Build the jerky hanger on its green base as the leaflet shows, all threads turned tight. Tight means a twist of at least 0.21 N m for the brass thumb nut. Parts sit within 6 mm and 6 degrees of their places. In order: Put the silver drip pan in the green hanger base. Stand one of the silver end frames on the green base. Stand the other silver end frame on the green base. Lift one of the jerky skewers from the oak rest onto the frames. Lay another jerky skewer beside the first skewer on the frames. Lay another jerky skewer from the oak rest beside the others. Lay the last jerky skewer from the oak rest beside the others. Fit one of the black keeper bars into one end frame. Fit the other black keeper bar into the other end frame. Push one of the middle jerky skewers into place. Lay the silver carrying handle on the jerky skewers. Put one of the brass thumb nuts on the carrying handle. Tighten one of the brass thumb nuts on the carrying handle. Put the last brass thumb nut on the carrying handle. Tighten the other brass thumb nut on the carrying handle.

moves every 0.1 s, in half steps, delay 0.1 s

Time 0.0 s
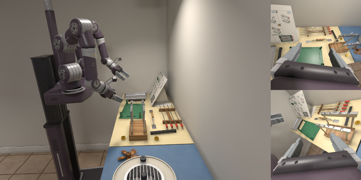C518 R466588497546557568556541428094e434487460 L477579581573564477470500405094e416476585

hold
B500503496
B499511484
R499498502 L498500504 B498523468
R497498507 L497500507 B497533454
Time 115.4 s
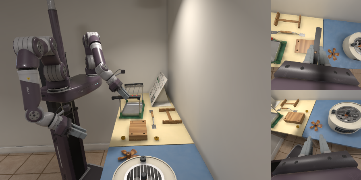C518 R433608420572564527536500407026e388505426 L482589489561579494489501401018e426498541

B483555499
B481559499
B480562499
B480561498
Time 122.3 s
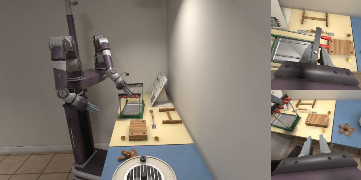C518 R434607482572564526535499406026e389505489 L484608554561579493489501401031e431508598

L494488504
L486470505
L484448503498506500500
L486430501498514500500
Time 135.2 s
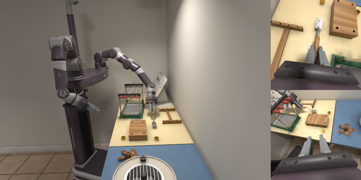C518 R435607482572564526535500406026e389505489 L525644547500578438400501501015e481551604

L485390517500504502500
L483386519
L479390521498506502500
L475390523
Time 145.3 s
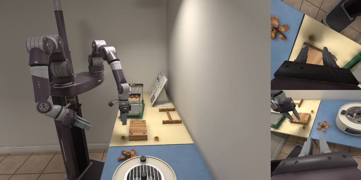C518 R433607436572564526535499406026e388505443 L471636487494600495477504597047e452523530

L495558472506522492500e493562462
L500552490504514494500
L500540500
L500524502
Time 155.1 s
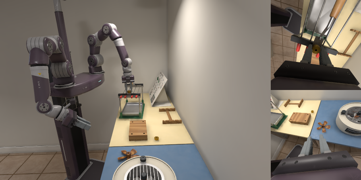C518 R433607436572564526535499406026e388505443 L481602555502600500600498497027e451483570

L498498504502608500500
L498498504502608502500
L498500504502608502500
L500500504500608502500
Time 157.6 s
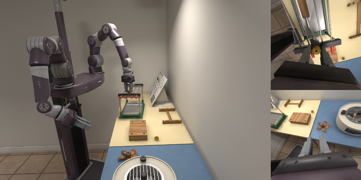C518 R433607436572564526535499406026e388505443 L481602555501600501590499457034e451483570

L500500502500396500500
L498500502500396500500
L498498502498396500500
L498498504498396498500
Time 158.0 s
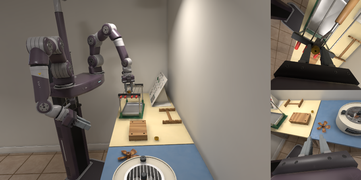C518 R433607436572564526535499406026e388505443 L481602555502600501594498533034e451484570

L500500504498398498500
L498500502498396500500
L498498502498394500500
L500498502500398500500
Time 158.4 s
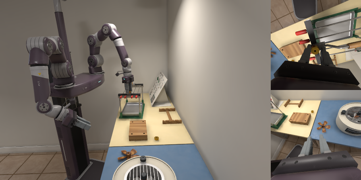C518 R433607436572564526535499406026e388505443 L481602555502600501543499590034e451484570

L500500502500398500500
L498500502498396498500
L498498502498396498500
L498498502498396498500
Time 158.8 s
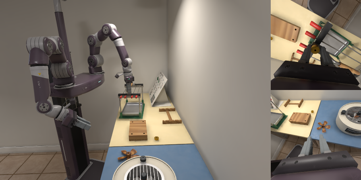C518 R433607436572564526535499406026e388505443 L481602555501600501477499597034e451484570

L498498502498396500500
L498500504500396500500
L500500504500396498500
L500498502498396498500
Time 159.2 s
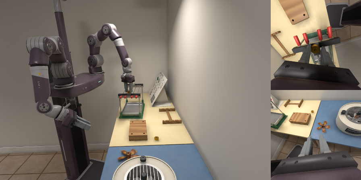C518 R433607436572564526535499406026e388505443 L481602555501600501411500545034e451484570

L498498502498398498500
L498498502500396500500
L498500502500396500500
L500500502498394498500
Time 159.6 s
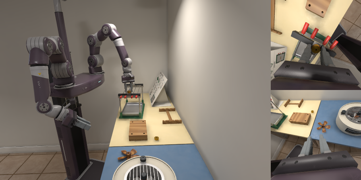C518 R433607436572564526535499406026e388505443 L481602555501600501405501469034e450484570

L500498502498420498500
L498498502500462500500
hold
hold
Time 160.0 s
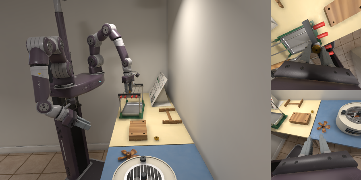C518 R433607436572564526535499406026e388505443 L481602555501600500436501423034e450484570

L500500502500502500466
hold
hold
hold
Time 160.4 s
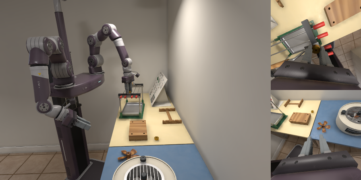C518 R433607436572564526535499406026e388505443 L481602555501600501436501423027e451484570

L500498504500524500500
L500498504500568500500
L500498502500602500500
L498498502500610500500
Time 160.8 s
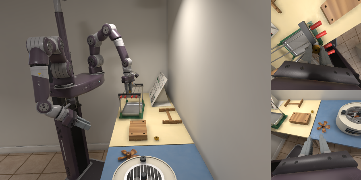C518 R433607436572564526535499406026e388505443 L481602555501600501420501440027e451484570

L498498502500610502500
L498498504502612502500
L498498504502612502500
L498498502500610502500
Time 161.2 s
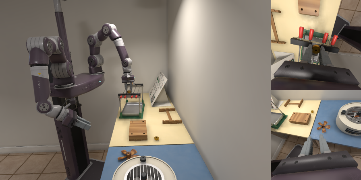C518 R433607436572564526535499406026e388505443 L481602555501600501402501518027e451484570

L496498502500612502500
L496498504502612502500
L496498504502612502500
L496498504502610502500
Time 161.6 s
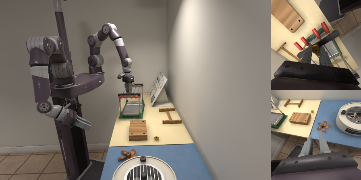C518 R433607436572564526535499406026e388505443 L481602555502600500448501585027e451484570

L496500504502610502500
L496500506504612502500
L496500506504610502500
L496500506504610502500
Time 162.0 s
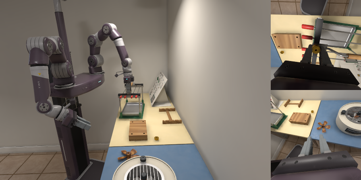C518 R433607436572564526535499406026e388505443 L481602555502600500528500596027e451483570

L496498506504612502500
L496498506502610500500
L498500504502610500500
L498500504502610500500
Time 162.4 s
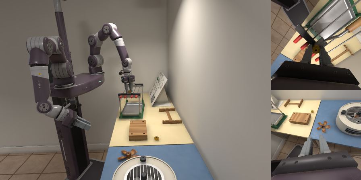C518 R433607436572564526535500406026e388505443 L481602555501600500590499544027e452483570

L498498504502612500500
L498498504502612500500
L498498502502610502500
L498498502502610502500
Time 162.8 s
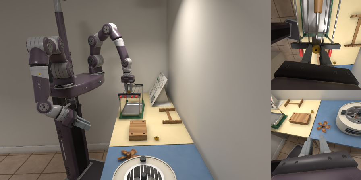C518 R433607436572564526535499406026e388505443 L481603555502600500593498463027e452483570

L500498502500610502500
L500500504500610502500
L500500504502610500500
L500500504502612500500
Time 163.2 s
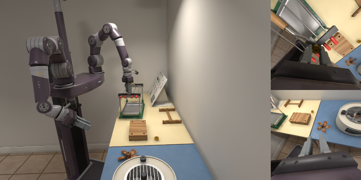C518 R433607436572564526535499406026e388505443 L481602555501600500536499407027e452483569

L500500504502588500500
L500498504502542500500
hold
hold
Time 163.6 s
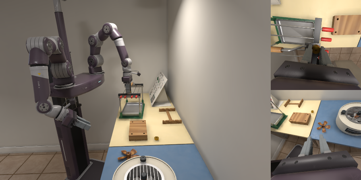C518 R433607436572564526535499406026e388505443 L481603555501600500477500403027e452483569

L500498504500500500510
L500498504500500500507
L500500504502492500500
L500500502500454500500
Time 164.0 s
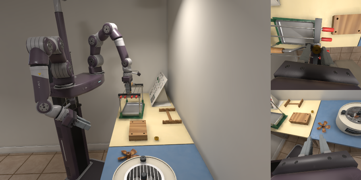C518 R433607436572564526535499406026e388505443 L481602555501600500476500403034e452483569

L498498502500412500500
L498498502500392500500
L498500502498388498500
L498500502498390498500
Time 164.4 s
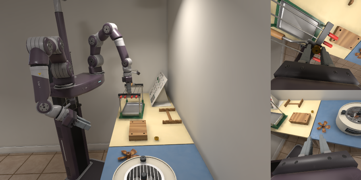C518 R433607436572564526535499406026e388505443 L481602555501600500530500405034e452483569

L498498504500390500500
L500498502500388500500
L500498502500390498500
L498500502498390498500
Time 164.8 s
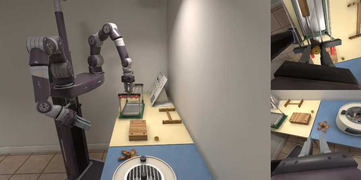C518 R433607436572564526535499406026e388505443 L481602555501600501591499459034e452483569

L498500502498390500500
L498498504498390500500
L500498504500388500500
L500500502500390500500
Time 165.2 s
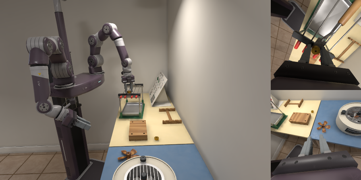C518 R433607436572564526535499406026e388505443 L481603555501600500596498529034e452483569

L498500502498390498500
L498498502498388498500
L498498502498390500500
L498500502498390500500
